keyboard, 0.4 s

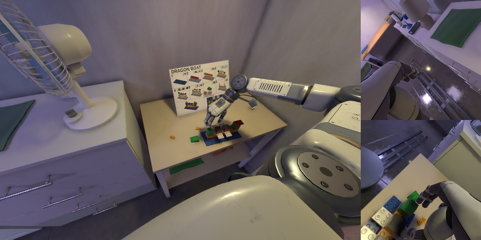R 181 486 416, 0 100 0, -90 0 -43, 50, tips 15 14 125, 24 79 125, 6 79 125, -10 40 66, -22 39 60. L -344 79 41, -1 100 -6, 100 2 4, 96, tips 15 12 123, 21 -106 124, 4 -106 125, -13 -107 122, -28 -104 102. Base. Head -29 48. Camera 600, 0 74 67, 100 0 0

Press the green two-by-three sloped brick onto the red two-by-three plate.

R> a23 f4 s8 q17 x1
